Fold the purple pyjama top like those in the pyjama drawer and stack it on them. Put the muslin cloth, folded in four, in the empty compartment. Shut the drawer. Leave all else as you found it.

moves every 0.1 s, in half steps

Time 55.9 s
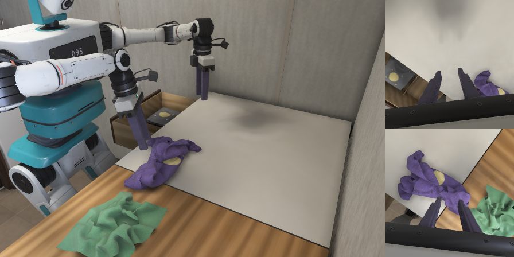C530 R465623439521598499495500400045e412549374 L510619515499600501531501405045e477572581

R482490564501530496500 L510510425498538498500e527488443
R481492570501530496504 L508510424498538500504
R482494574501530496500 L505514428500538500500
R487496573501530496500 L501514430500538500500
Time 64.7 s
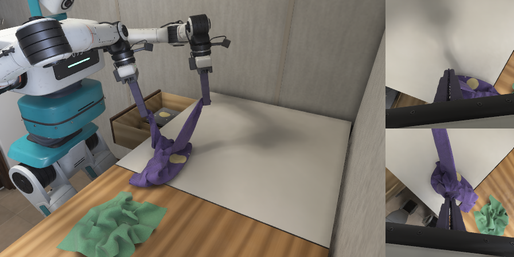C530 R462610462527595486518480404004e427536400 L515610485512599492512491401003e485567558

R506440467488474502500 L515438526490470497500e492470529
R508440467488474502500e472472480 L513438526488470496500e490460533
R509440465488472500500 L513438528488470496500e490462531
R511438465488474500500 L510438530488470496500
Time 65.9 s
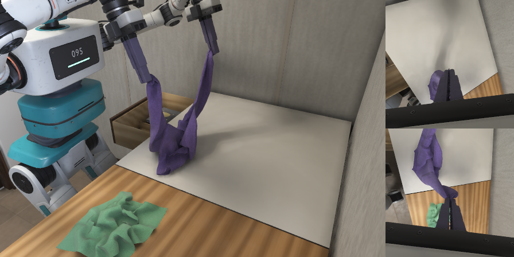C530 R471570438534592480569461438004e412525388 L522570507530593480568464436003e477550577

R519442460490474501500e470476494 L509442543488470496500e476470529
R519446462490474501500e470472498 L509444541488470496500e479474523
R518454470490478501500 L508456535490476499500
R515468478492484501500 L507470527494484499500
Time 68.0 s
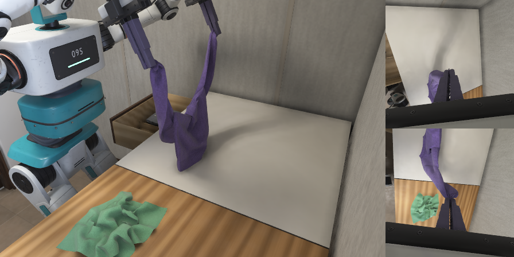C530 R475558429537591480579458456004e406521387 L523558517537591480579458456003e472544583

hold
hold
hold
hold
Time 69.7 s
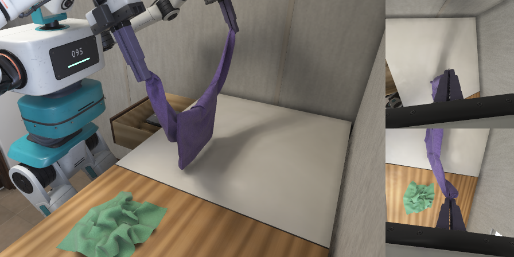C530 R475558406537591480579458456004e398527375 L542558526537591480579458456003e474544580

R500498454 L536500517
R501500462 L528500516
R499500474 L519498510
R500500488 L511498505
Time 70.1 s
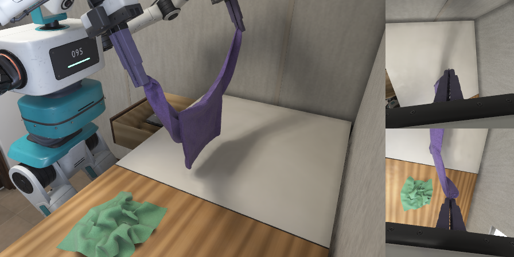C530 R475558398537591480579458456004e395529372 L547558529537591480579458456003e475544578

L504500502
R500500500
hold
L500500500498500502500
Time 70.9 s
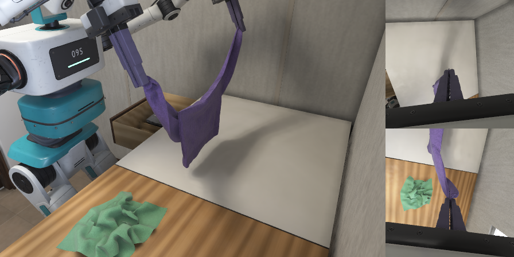C530 R475558398537591479579458456004e395529372 L547558529537591479579458456003e475544578

hold
hold
hold
hold
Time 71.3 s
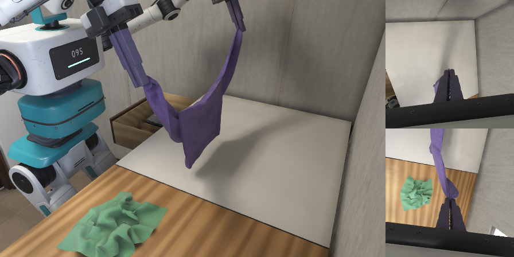C530 R475558398537591479579458456004e395529372 L547558529537591479579458456003e475544578

hold
hold
hold
hold
hold
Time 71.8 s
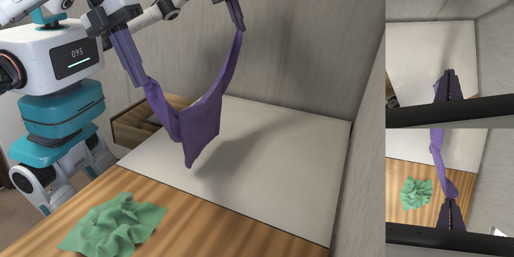C530 R475558398537591479579458456004e395529372 L547558529537591479579458456003e475544578

hold
hold
hold
hold
hold
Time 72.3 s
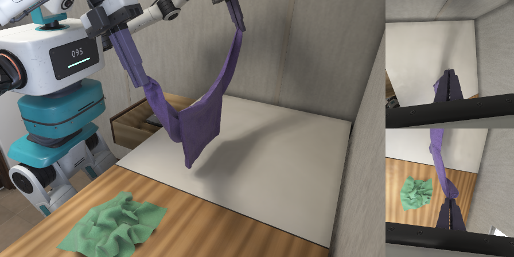C530 R475558398537591479579458456004e395529372 L547558529537591479579458456003e475544578

hold
hold
R494510501502498502500 L497510508502500502500
R485522504501498504500 L493522519
R477534507503500506500e487508488 L490536531501500504500
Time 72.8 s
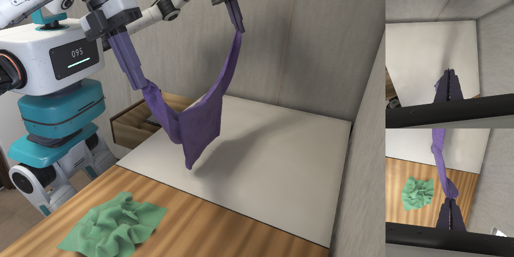C530 R474561399536591480580459457004e394530371 L547561531536591480580459456003e474545580

R470542510505500509500e485510488 L485542538503500506500
R466546514507500511500 L483544540503500508500
R464546516507500511500 L479544540503500508500
R463542517505500511500 L477542539505500507500
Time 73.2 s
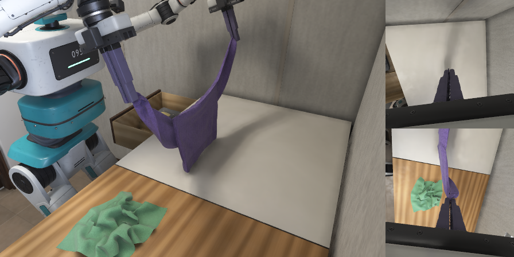C530 R467570401530594484583466455004e392533368 L543570539531593482582464455003e471550587

R463538519505500511500 L475540539505500507500
R461536519507500511500 L473536539503500508500
R461534521507500511500 L469534538503500508500
R460532525506500513500 L467532538503500506500
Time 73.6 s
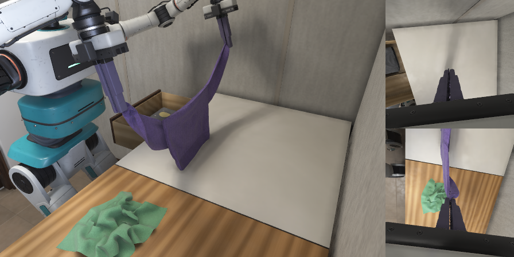C530 R458578406522597488585475453004e390536366 L537578548526595484583469454003e467555594

R458530529506500513500 L465528540503500506500
R457528533508500515500 L462526542503500506500
R455526535508500515500 L460526541503500506500
R455524537508500515500e502500500 L456526541503500506500
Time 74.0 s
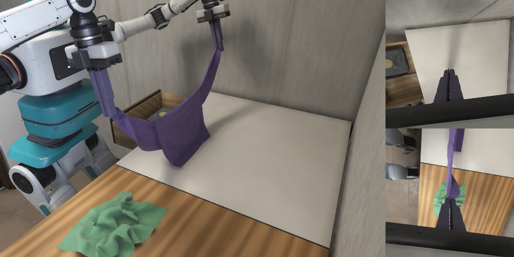C530 R449585413512599493587486452004e390538365 L529585557523597487584474453003e461558602

R455522537508500513500e498498500 L455524539503500506500
R453522536508500513500 L453522536503500506500
R451522534508500515500 L451522534503500506500
R452520530508500515500 L452520532503500506500
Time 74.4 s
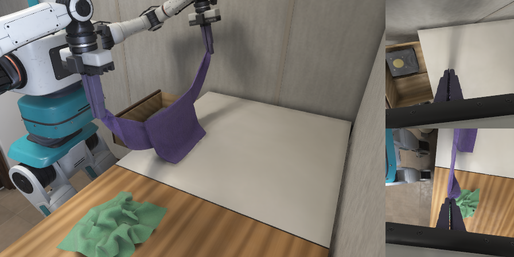C530 R439590420502600499588497452004e390538365 L519590565519598489585478452003e452562609

R450518528508500515500 L450518530
R448518528508498515500 L450516528501498504500
R448518530508498515500 L448516528501498506500
R448518530510500517500 L448518530503500506500
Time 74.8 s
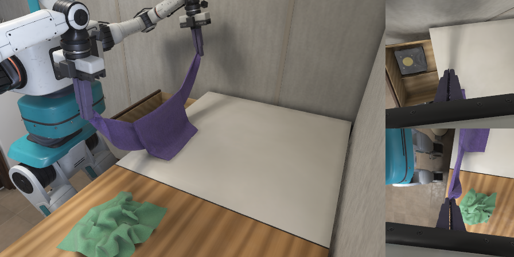C530 R428594427492600504588509453004e390540364 L508594571516598490586482453003e443564614

R448516530510500517500e495504495 L448516530
R448514528508500515500 L448514530501500504500
R450512528508500515500 L448514528501500506500
R459510523508500513500 L459512523e466514510
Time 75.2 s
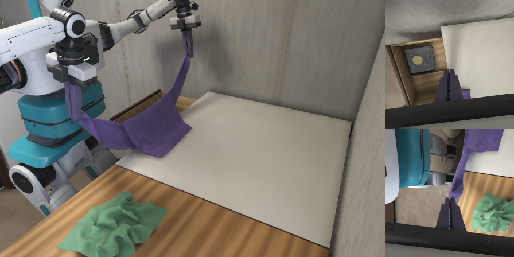C530 R416597433480597510586522453004e389542363 L496597577513599492587485452003e432567618

R470508516507500511500 L472506517501500504500e479512505
R485504508 L485502508502500502500e490506503
Le496502498
R500500500
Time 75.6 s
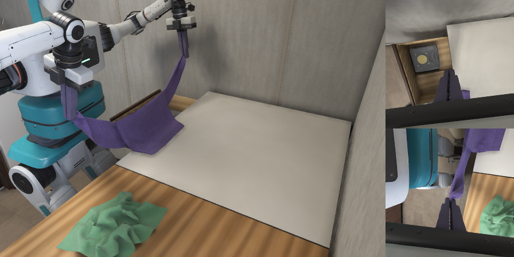C530 R412598435476596513584528454004e389543363 L492598580512599493587486452003e429568619

L500500500
hold
hold
hold
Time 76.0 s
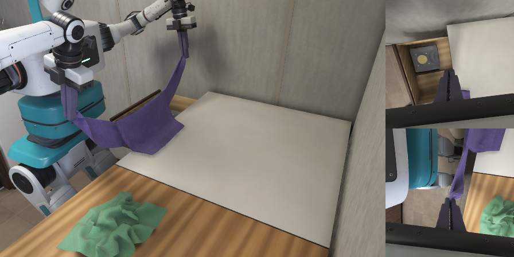C530 R412598435476596513584528454004e389543363 L492598580512599493587486452003e429568619

hold
hold
hold
hold
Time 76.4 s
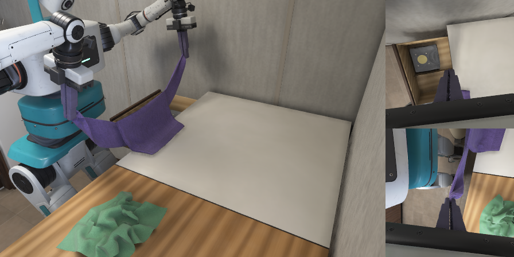C530 R412598435476596513584528454004e389543363 L492598580512599493587486452003e429568619

hold
hold
hold
hold
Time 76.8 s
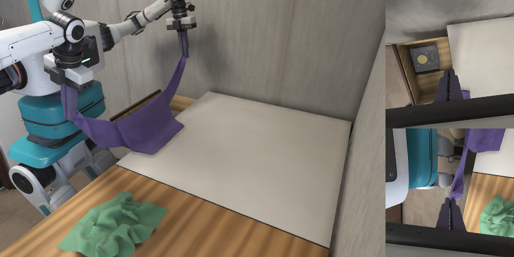C530 R412598435476596513584528454004e389543363 L492598580512599493587486452003e429568619

hold
hold
hold
hold
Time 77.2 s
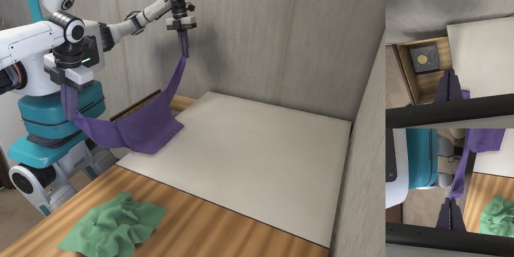C530 R412598435476596513584528454004e389543363 L492598580512599493587486452003e429568619

hold
hold
hold
hold
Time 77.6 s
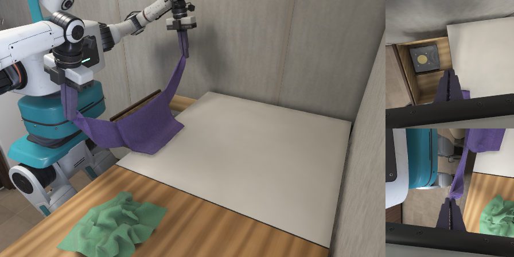C530 R412598435476596513584528454004e389543363 L492598580512599493587486452003e429568619

hold
hold
hold
hold
R504512499 L504510499
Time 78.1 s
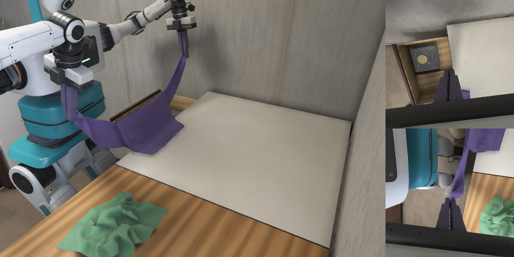C530 R412598435476596513584528454004e389543363 L492598580512599493587486452003e429568619

R509524495 L508524497502500502500
R513536492498500498500 L515538494503500504500
R520546488 L519546490
R524550489499502496500e504516497 L524548489504500502500
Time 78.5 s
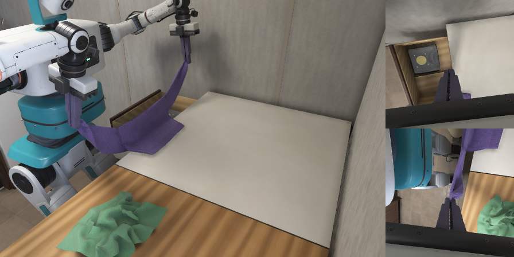C530 R415606433477596512585526454004e390547362 L495605578509599494587489452003e430568619

R524548489499502496500 L524548487504500502500
R524548487497500494500 L524548487503500504500
R524548485495500491500 L524548487
R526546485495500491500 L526546485502500502500
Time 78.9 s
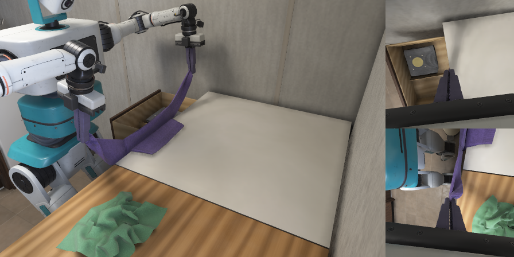C530 R421616431481598510585522453004e391550362 L501616575506600497587493452003e435567617

R526544485495500491500 L526546485502500502500
R528544485495500489500 L528546483501500504500
R528544483495500489500 L528544485
R524534487495500491500 L524534489502500502500
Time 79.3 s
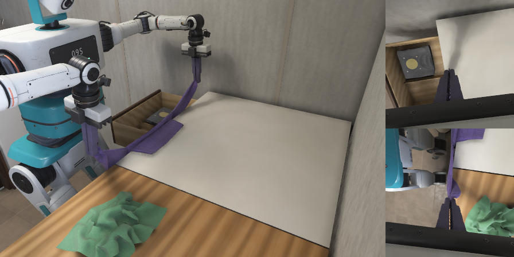C530 R427626427488599507587514452004e392555361 L506626572503600498587496451003e442566615

R517524490497500494500 L515524492
R509512495499500496500 L509512495
hold
hold
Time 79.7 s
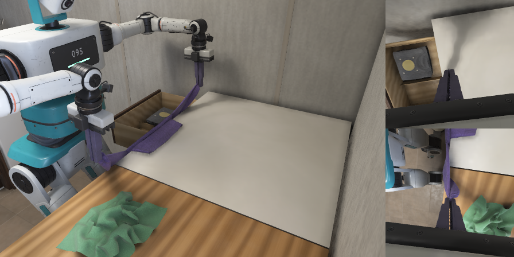C530 R429629426491599505587511452004e392556361 L509630571503600498587496451003e444567614

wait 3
L500500500
R502500500 L502502498
R509504495498500498500 L509504495502500502500
R515508490497500496500e500494500 L517510490
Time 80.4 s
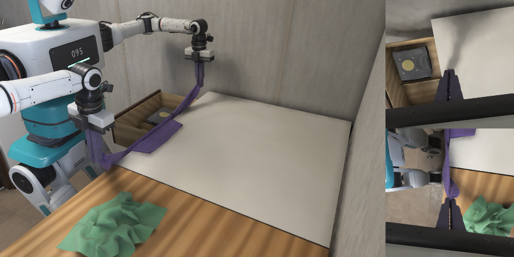C530 R430630426491600505587510452004e393556361 L510630571503600499587497451003e445567613

R524512487497500496500 L526516483502500502500
R532512484497500494500 L531522482
R535516482495500491500 L533524480502498502500
R535518482495500491500e504502501 L533524480e538496475
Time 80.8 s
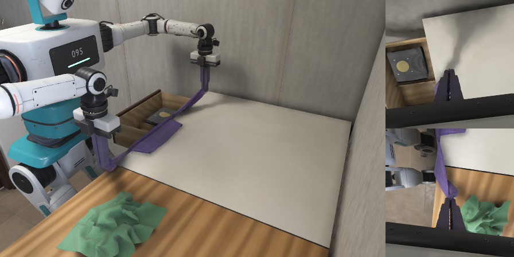C530 R436633422496600502587504451004e394556361 L516634567501600500588499452003e453567608

R535520482497500494500e508506503 L533526482502500502500
R535520480497500494500 L535526482
R535522480 L535532480
R537524481 L537532481
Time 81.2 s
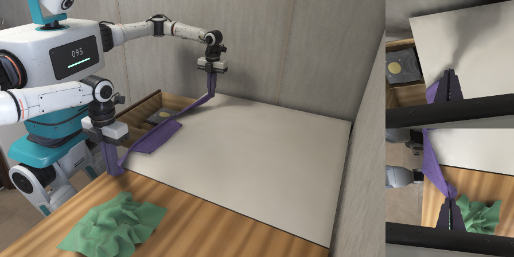C530 R443637418500600500587500451004e395558362 L523640563499600500588501452003e460567602

R532526486 L530532484
R523528493 L522528489
R512530502 L509526495
R502532512 L502524498
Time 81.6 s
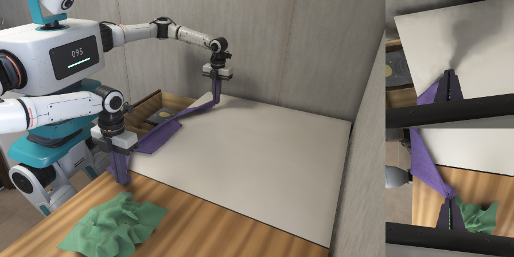C530 R449643417500600500587500451004e398561363 L528647560500600500588500452003e465569598

R495534524 L500522500
R494532531 L500520500
R490528531 L500516502
R489520525 L500510502
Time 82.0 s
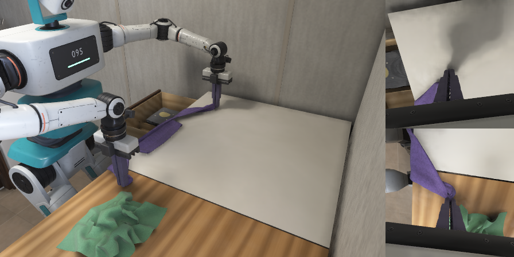C530 R447650423500600500587500451004e402565365 L528651560500600500588500452003e465570598

R494510513 L500504500
hold
hold
R500500500
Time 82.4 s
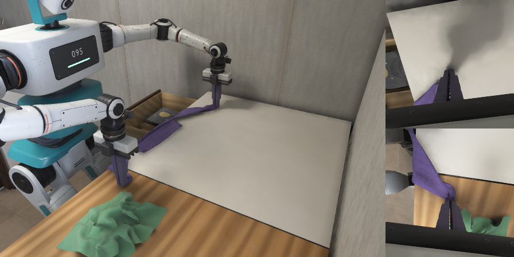C530 R446651424500600500587500451004e403565366 L528652560500600500588500452003e465571598

hold
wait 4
L500500500500500500532
hold
hold
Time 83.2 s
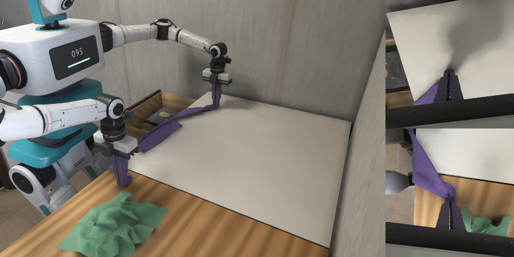C530 R446651424500600500587500451004e403565366 L528652560500600500588500452013e465570598

hold
hold
hold
hold
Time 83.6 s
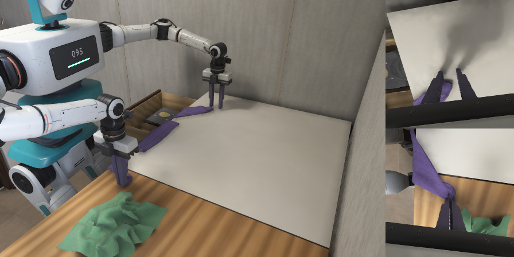C530 R446651424500600500587500451004e403565366 L528652560500600500588500452035e465570598

hold
hold
hold
hold
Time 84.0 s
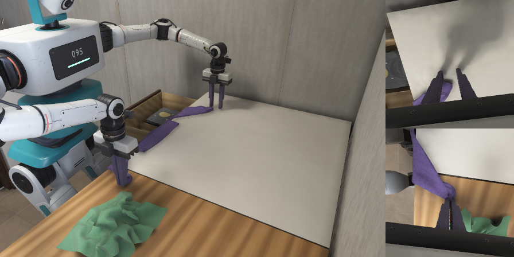C530 R446651424500600500587500451004e403565366 L528652560500600500588500452035e465570598

hold
L500478500
L500456500
L500442500500502500500
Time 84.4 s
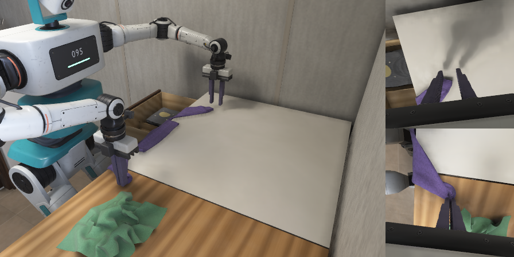C530 R446651424500600500587500451004e403565366 L528645560500600500588500452035e464569599

L498442498500510500500
L493456491500526498500
L484472482501540496503
L471482472501546496500
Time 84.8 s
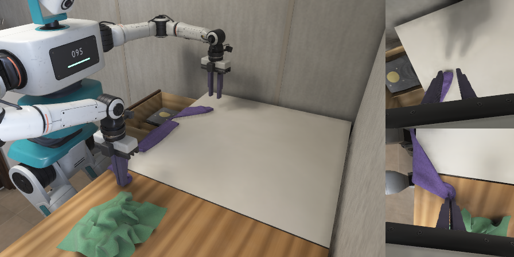C530 R446651424500600500587500451004e403565366 L526637557502600500575499433035e463567600

L460486463499548496500
L452488453499548496500
L446488449500548498504
L441490444500548498500
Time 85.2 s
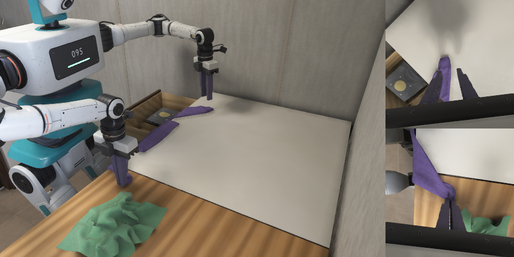C530 R446651424500600500587500451004e403565366 L515634547505600499546497411039e460567603

L439494442498546498500e496494503
L441496444499546496500e496494501
R500502500 L444498446499548496500e500498498
L448504451501548496500e503502494
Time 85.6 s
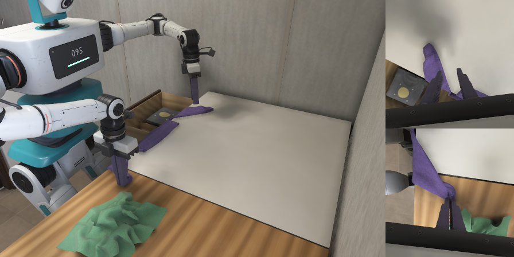C530 R446652424500600500587500451004e403565366 L502633535508600496511495401039e460566603

L452510453501548494504e507502493
L454520452501546492500e511502489
L452530451501546492506
L452538451501548494500
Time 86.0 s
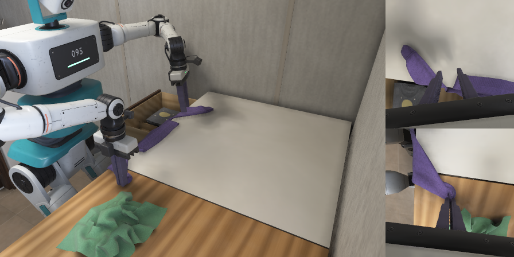C530 R446652424500600500587500451004e403565366 L492638524513599494475497403045e462567601

L454542452501546494506
L461536461501536494500
L471528472501526494500
L486516486500514498500
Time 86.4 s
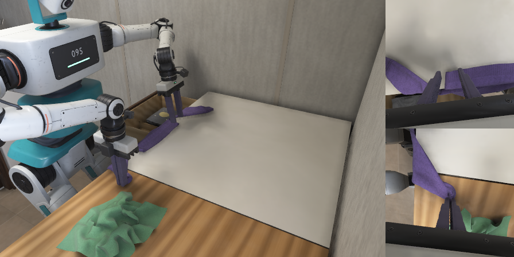C530 R446652424500600500587500451004e403565366 L484646517515599492452500412046e466570597

L497504496
hold
hold
hold
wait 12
